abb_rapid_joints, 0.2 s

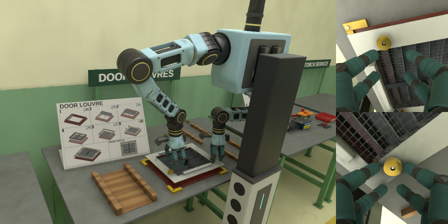R joints -20 6 -65 101 -15 -92 105, 95 27 57, -6 -7 -100, 77 -64 0, 30, tips 18 -24 130, 19 22 131, -19 14 129, -19 -14 129. L joints 41 82 -119 134 17 -45 -111, 126 269 92, -2 -10 -100, 97 -24 1, 37, tips 19 27 131, 19 -26 131, -19 -26 131, -19 26 131. Torso joints 893. Base. Camera -606 924 685, 73 -59 -35, -60 -79 9
T_ROB_R: MoveAbsJ [-20.2,5.6,-65.0,100.8,-14.6,-91.9,104.7], vmax, fine, tool0;
T_ROB_R: g_MoveTo 29.6;
T_ROB_R: Set_thumb [18.2,-23.5,130.1];
T_ROB_R: Set_index [18.6,22.2,130.5];
T_ROB_R: Set_middle [-18.6,14.3,128.6];
T_ROB_R: Set_ring [-18.6,-14.5,128.6];
T_ROB_L: MoveAbsJ [40.6,82.3,-119.2,133.7,17.2,-45.4,-111.2], vmax, fine, tool0;
T_ROB_L: g_MoveTo 36.7;
T_ROB_L: Set_thumb [18.8,26.7,130.7];
T_ROB_L: Set_index [18.6,-26.2,130.9];
T_ROB_L: Set_middle [-18.6,-26.3,131.2];
T_ROB_L: Set_ring [-18.6,26.0,131.3];
Set_torso [893.5];
Set_base [0.0,0.0,0.0];

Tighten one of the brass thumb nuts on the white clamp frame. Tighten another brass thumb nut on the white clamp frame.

T_ROB_R: MoveAbsJ [-20.2,5.7,-64.9,101.0,-14.4,-91.9,104.6], vmax, fine, tool0;
T_ROB_R: g_MoveTo 37.5;
T_ROB_R: Set_thumb [18.3,-25.2,131.0];
T_ROB_R: Set_index [18.6,29.8,131.6];
T_ROB_R: Set_middle [-18.6,24.7,131.1];
T_ROB_R: Set_ring [-18.6,-24.3,131.1];
T_ROB_L: MoveAbsJ [43.1,77.7,-113.9,132.5,23.3,-45.0,-101.7], vmax, fine, tool0;
T_ROB_L: Set_thumb [18.8,26.8,130.7];
T_ROB_L: Set_index [18.6,-26.3,130.9];
T_ROB_L: Set_middle [-18.6,-26.1,131.2];
T_ROB_L: Set_ring [-18.6,25.4,131.3];
Set_base [-0.1,-0.1,0.0];
